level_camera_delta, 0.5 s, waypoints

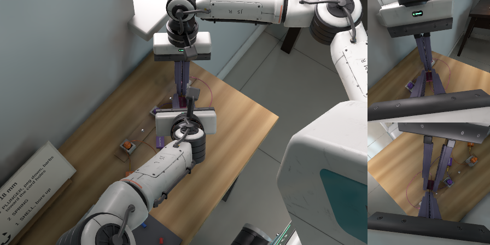R 15 873 506, 1 97 -23, -100 0 -5, 2. L 17 864 471, -4 66 75, 100 0 6, 19. Base. Camera 907, 2 90 43, 100 -2 0

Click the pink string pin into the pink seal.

R499500490497499500498 L499498492502500500491 B500500500
